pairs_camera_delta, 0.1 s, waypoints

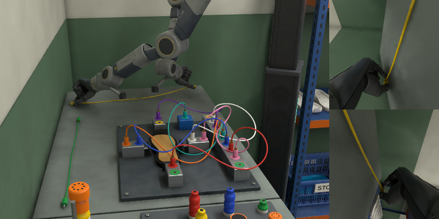R 116 -103 1712, 73 49 48, -25 -46 85, 2, tips 12 35 124, 16 59 126, 7 45 63, -10 43 56, -22 41 51. L -367 -30 1617, -72 68 15, 26 46 -85, 7, tips 10 -31 124, 15 -63 126, 6 -44 75, -10 -40 66, -22 -39 60. Base. Camera 593, 0 -93 -38

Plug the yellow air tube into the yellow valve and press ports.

R: position x=-1 y=+0 z=+0 rotation rx=-0.4 ry=-0.7 rz=-0.1 grip=-1 thumb thumb_x=+1 thumb_y=+9 thumb_z=-3 index index_x=+1 index_y=-9 index_z=-3 middle middle_x=+0 middle_y=+0 middle_z=+0 ring ring_x=+0 ring_y=+0 ring_z=+0 little little_x=+0 little_y=+0 little_z=+0 | L: position x=+0 y=+3 z=-1 rotation rx=+0.1 ry=+0.0 rz=-0.4 grip=-1 thumb thumb_x=+7 thumb_y=-1 thumb_z=+0 index index_x=+0 index_y=+2 index_z=+0 middle middle_x=+0 middle_y=+0 middle_z=-1 ring ring_x=+0 ring_y=+0 ring_z=-1 little little_x=+0 little_y=+0 little_z=+0 | base forward=+0 left=+0 turn_left=+0.0
